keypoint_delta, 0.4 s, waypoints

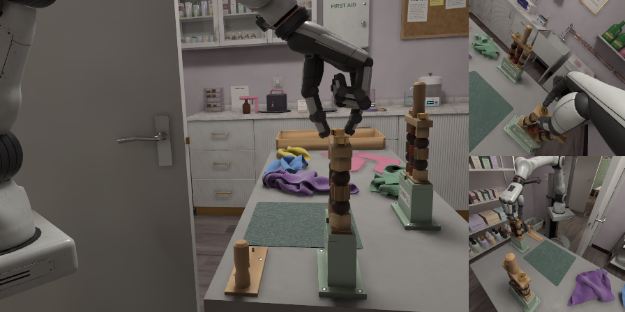R 189 104 740, 3 100 0, 100 -3 4, 14, tips 19 41 177, 24 90 178, 10 64 99, -14 59 88, -30 58 80. Base. Camera 1187, -1 20 98, 100 5 0

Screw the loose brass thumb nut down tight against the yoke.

R500500500514499501486500499t485512499i514488499m500500500r500500500l500500500 B500500500
